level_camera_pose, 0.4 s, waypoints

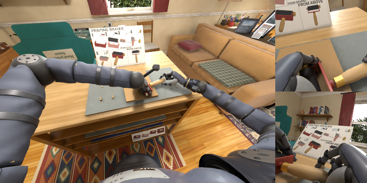R 164 410 463, -80 57 19, -33 -68 66, 10, tips 15 29 124, 24 65 125, 7 43 70, -10 40 62, -21 40 56. L 50 412 421, 44 88 19, 37 1 -93, 96, tips 17 21 119, 22 -106 124, 6 -101 127, -11 -112 119, -28 -104 102. Head -8 49. Camera 464, 0 75 67, 100 0 0
R541602366420557519467432566010t500500500i500500500m500500500r500500500l500500500 L513603355544588519537501407096t500500500i500500500m500500500r500500500l500500500 E500500

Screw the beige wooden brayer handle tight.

R541602366431573497459466585000t506522493i495479493m500500495r500501496l500500497 L512604355544588518538500407094t496481504i498528505m499504500r500513503l501499499
